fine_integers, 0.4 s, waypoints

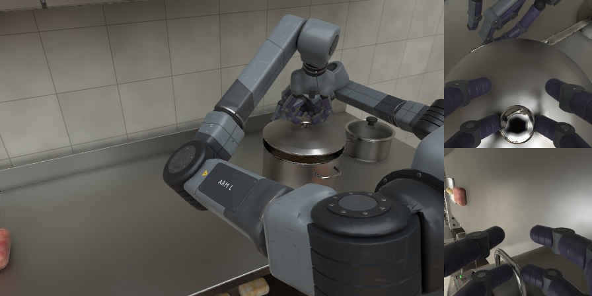R 791 -141 163, -5 83 -55, 4 -55 -83, 25, tips 22 -22 176, 22 22 176, -22 12 173, -22 -15 174. L 637 -120 277, 37 -22 -90, -53 -85 -1, 55, tips 22 37 176, 22 -37 176, -22 -27 175, -22 27 175. Camera -105 462 699, 80 -33 -50, -40 -92 -2
79121,-14057,16342,-21558,-721,372,2540,2198,-2246,17592,2211,2213,17602,-2211,1211,17342,-2211,-1492,17369,63696,-11970,27721,28403,-8105,6522,5458,2210,3702,17623,2211,-3676,17582,-2211,-2729,17542,-2211,2702,17535

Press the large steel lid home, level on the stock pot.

79096,-14043,16333,-21648,-703,240,2534,2186,-2287,17607,2211,2263,17543,-2211,-196,16675,-2211,-4,16726,63697,-11960,25321,28412,-8107,6503,5459,2211,3715,17622,2211,-3749,17582,-2211,-1211,17065,-2211,1152,17050
